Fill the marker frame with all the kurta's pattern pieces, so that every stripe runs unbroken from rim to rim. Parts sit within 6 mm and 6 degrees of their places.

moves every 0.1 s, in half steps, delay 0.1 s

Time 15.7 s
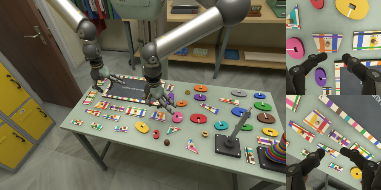C545 R440637401500600500590500543028t500475645i523601631m500521646r477601631e396516439 L503650379500600500409500541026t500525645i523399631m500482646r477399631e567543383

R520552490500480500500t500500501i500502498m500499500r500502498e515562484 L521504497t500499500i500497497m500496501r500497497
R516550491500482500500t500501501m500503501 L521506497m500497501
R518544490497482500500e522544489 L520506495e518512508
R515538492497484500500e513546494 L517504498t500499500i500496497r500496497e514510506
R512528495500488500500i500503497m500502500r500503497e514536495 L513502499
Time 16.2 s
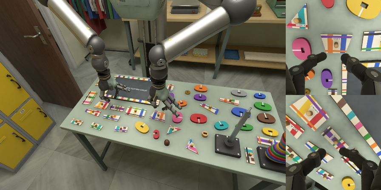C545 R445651397500600500581500559025t500477645i523601631m500519646r477601631e402530434 L509652377500600500409500541027t500524644i523400632m500479646r477400632e572544385

R506518498500492500500 L507500499i500498498r500498498
R503510500
hold
R500500503
hold
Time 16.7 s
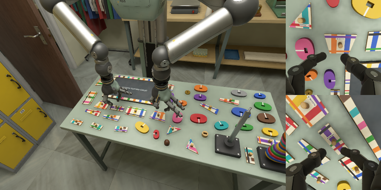C545 R447656396500600500577500564026t500477645i523601631m500521646r477601631e404535433 L511653377500600500409500541026t500523644i523397629m500479647r477398629e574545386

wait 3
R498496504
hold
R498498504
hold
hold
R500516503
R500532506t500502500i500502498m500499500r500502498
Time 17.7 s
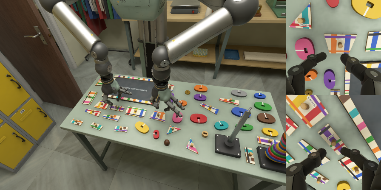C545 R447656397500600500577500564026t500477645i523601631m500521646r477601631e404535433 L511653377500600500409500541026t500523644i523398629m500479647r477398629e574545386

R500532506500498500500t500505500m500495500
R500524503t500505500e500532503
R500522503t500505500m500495500e498532504
R497520503t500505500m500495500e497530505
R500512503t500505500m500495500e500520503
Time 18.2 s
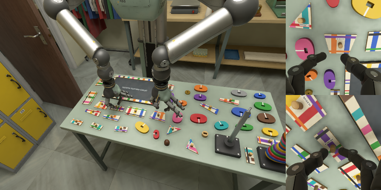C545 R447664397500600500576500564017t500482645i523600631m500517646r477600631e404542434 L511653377500600500409500541026t500523644i523398629m500479647r477398629e574545386

Rt500505500m500495500e503508500
R500500503t500505500m500495500
Rt500501499m500498499
Rt500504498i500501499m500494497r500501499
Rt500507497i500498501m500489495r500498501
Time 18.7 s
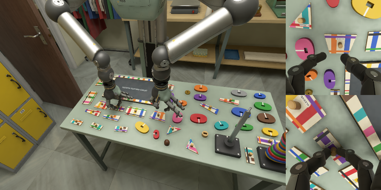C545 R447666397500600500576500564009t500486645i523600631m500512647r477600631e404545434 L511653377500600500409500541026t500523644i523398629m500479647r477398629e574545386

R499498501t500508497i500495504m500487495r500495504
Rt500508497i500494505m500488495r500494505
R500494503t500508497i500495503m500488495r500495503 L497498503
R498480504500502500500i500497502r500497502 L491498505
R497466508500506500500i500498502r500498502 L483498507
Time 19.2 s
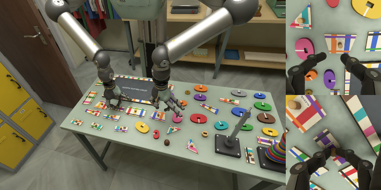C545 R447666397500600500576500565006t500487645i523592638m500511646r477592638e404544434 L510653377500600500409500541026t500523644i523398629m500479647r477398629e574545386

R497458524499516499500i500495503r500495503 L470500511
R495458545499530499500i500497502r500497502 L459502515
R490470576500552500500i500499500r500499500e451492523 L449502518
R487482600500572500500e440508532 L444504521
R487492611500582500500e441522536 L442504522
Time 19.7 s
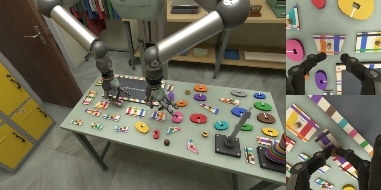C545 R446656406500600500590500544006t500487645i523585643m500511646r477585643e395539438 L502654379500600500409500541026t500523644i523398629m500479647r477398629e566546383

R486498617500586500500e445526538 L441504521
R486500617500586500500e450528540 L442502519
R486500617501586499500e449528542 L442504519
R488500613501584499500e457530541 L442504519
R488502607500578500500e465528536 L446504521
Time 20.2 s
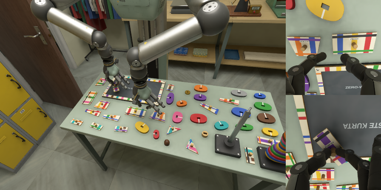C545 R442655436500600499595500468006t500487645i523584643m500511646r477584643e379546448 L486655384500600500409500541026t500523644i523398629m500479647r477398629e551549381

R490506582500560500500e478526530 L458502516
R494512559501544501500 L468502512
R498522534501526501500 L480500507
R501528516500512500500 L490500504
R501520507 L496500501
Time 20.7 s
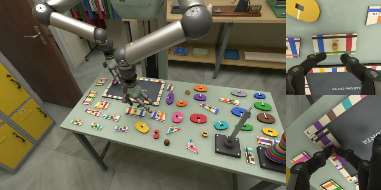C545 R439658456500600500567500426006t500487645i523584643m500511646r477584643e374553456 L475656388500600500409500541026t500523644i523398629m500479647r477398629e540551381

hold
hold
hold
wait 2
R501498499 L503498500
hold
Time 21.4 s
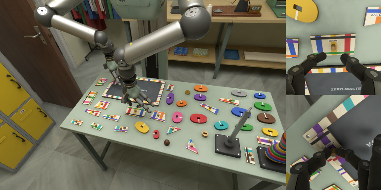C545 R439661456500600500566500425006t500487645i523584643m500511646r477584643e374556457 L474656388500600500409500541026t500523644i523398629m500479647r477398629e539552381

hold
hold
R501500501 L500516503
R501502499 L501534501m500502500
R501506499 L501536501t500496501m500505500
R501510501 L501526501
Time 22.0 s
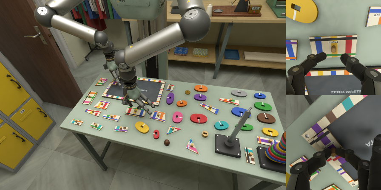C545 R440661456500600500566500425006t500487645i523584643m500511646r477584643e374556456 L475659388500600500409500541026t500523644i523398629m500479647r477398629e539554381

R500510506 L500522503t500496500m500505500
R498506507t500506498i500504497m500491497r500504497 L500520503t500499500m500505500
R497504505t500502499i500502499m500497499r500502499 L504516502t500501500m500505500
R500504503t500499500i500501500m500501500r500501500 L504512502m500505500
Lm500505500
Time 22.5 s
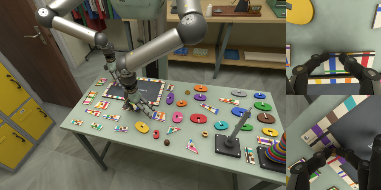C545 R439663456500600500566500425007t500487645i523583644m500512646r477583644e374557457 L475666388500600500409500541015t500519645i523398629m500486647r477398629e538557382

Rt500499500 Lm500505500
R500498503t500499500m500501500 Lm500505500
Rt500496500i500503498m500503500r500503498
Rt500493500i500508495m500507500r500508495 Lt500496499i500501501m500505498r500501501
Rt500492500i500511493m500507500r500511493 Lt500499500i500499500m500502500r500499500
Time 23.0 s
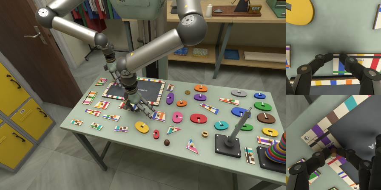C545 R439664457500600500566500425011t500485645i523584643m500514647r477584643e373558457 L475667388500600500409500541009t500520645i523398629m500493647r477398629e538557382

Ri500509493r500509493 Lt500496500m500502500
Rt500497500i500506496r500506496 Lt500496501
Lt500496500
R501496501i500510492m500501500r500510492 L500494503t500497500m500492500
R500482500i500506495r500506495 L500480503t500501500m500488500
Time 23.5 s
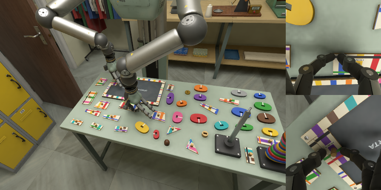C545 R439664457500600500566500425025t500477645i523595636m500521647r477595636e373557457 L475667388500600500409500541002t500516645i523398630m500496646r477398630e538557382

R497468497i500506495r500506495 L501466501t500506500m500486500
R488466481 L501460501t500508500m500488500
R477474462 L501464501
R457486434e478462511 L500478503
R442496407e481464512 L500492503
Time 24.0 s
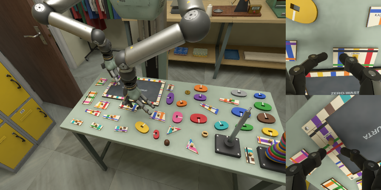C545 R437658454500600500566500425026t500477645i523602630m500521647r477602630e371552458 L475660388500600500409500541021t500520645i523398630m500481646r477398630e539553381

R431500393e484472512
R432500394e493478504
R435498397e500480494
R438496400
R448498418
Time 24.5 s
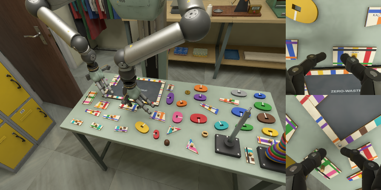C545 R421657428500600500566500425026t500477645i523602629m500521647r477602629e368544459 L474658388500600500409500541026t500523645i523398630m500479646r477398630e539553381

R458498435 L500500503
R475498460 L500506503
R486498478 L503514503
R496498493 L503510503
R500498500
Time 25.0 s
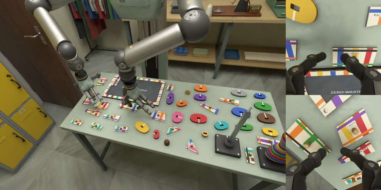C545 R409657409500600500566500425026t500477645i523602629m500521647r477602629e370544457 L474660388500600500409500541027t500523645i523398630m500479646r477398630e539554381

hold
hold
hold
hold
R497498503 L495498507500504500500
R493498504 L489496512500508500500
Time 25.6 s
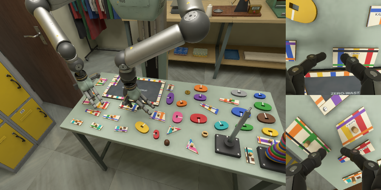C545 R409657409500600500566500425026t500477645i523602629m500521647r477602629e370544457 L474660388500600500409500541027t500523645i523398630m500479646r477398630e539554381

R488498505 L482496522500514500500
R484498506 L476498530500520500500
R481498509 L472498535500522500500
R481498509 L471498537500522500500
R483498507e497494503 L474498534500522500500
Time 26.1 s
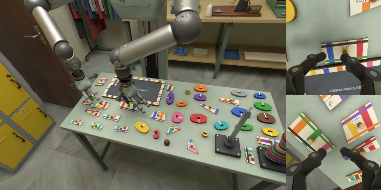C545 R405657410500600500566500425026t500477645i523602629m500521647r477602629e368543459 L468660395500600500417500555027t500523645i523398630m500479646r477398630e533554382

R487498506 L480498526500518500500
R491500505 L488500516500510500500
R496500504 L494502511500506500500
hold
hold
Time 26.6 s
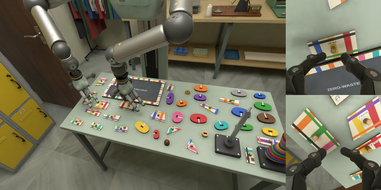C545 R402657411500600500566500425026t500477645i523602629m500521647r477602629e367542461 L464660400500600500424500565027t500523645i523398630m500479646r477398630e527555383

hold
L501512499t500496500m500503500
L501526499t500495500m500505500
L503528500t500495500
L501522501t500495500m500505500
L501512501t500495500m500505500
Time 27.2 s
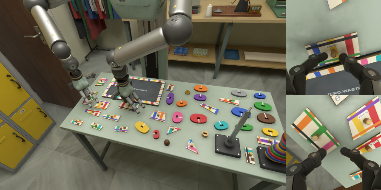C545 R402657411500600500566500425026t500477645i523602629m500521647r477602629e367542461 L464664399500600500424500565019t500519645i523398630m500482646r477398630e526557384

L501504501t500495500m500505500
Lt500495500m500505500
Lt500495500m500505500
Lt500498499i500500499m500503499
Lt500496498i500501501m500508497r500501501
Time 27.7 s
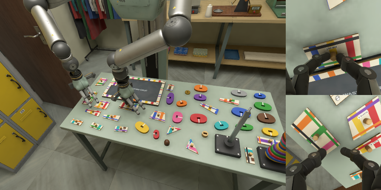C545 R402657411500600500566500425026t500477645i523602629m500521647r477602629e367542461 L464666399500600500424500565008t500514646i523398630m500487647r477398630e526558384

Lt500493496i500504504m500512494r500505504
Lt500492496i500506505m500513494r500508506
L501496501t500491496i500508506m500513494r500507505
R504498502 L503482503500498500500t500491497i500507505r500506505
R507498499 L504464504500496500500i500505504r500507504
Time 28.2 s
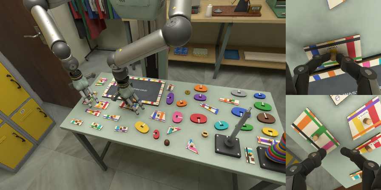C545 R402657411500600500566500425026t500477645i523602629m500521647r477602629e367542461 L464666399500600500424500565007t500513644i523406637m500489646r477406636e526558384

R510498499 L507456507501486501500i500506504r500507504
R514498498 L513458515500470500500m500513495r500506504
R517498498 L521470524500450500500i500503502r500507504
R519498497 L528480531500434500500e521500497
R517498495 L533492534500424500500i500502501e514488495
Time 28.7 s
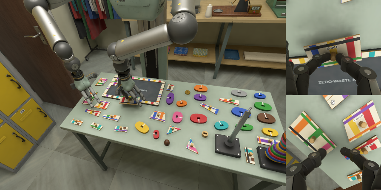C545 R405657410500600500566500425026t500477645i523602629m500521647r477602629e368542459 L467656403500600500408500540007t500513645i523413641m500488646r477416642e530555382

R517498495 L533498537500422500500i500501500r500504502e514498498
R519498497 L533498537500420500500e516504499
R519498497 L533500537500422500500t500492497i500502501r500503501e511496498
R519498497 L532498536500422500500i500504502e513500499
R516500497 L533498537501420499500e513502499
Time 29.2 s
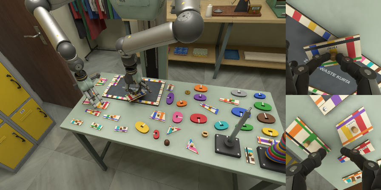C545 R409657409500600500566500425026t500477645i523602629m500521647r477602629e370543456 L476656413500600500405500469007t500513645i523415642m500488647r477421645e535554382

R516498497 L533500537501420499500e509496498
R519498497 L532498536500420500500i500503501r500501500e508502500
R519498497 L532498536500420500500e515512502
R519498497 L532500539500422500500i500503501e507502499
R517498495 L533498537500422500500e503498500
